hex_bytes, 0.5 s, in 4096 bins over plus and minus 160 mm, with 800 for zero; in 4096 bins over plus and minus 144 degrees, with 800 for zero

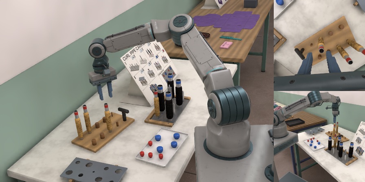R -208 701 1341, 1 100 -1, -89 0 -45, 32. Base. Camera 906, -5 46 89, 99 10 0

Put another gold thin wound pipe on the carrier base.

7F384183A800800800B53800800800
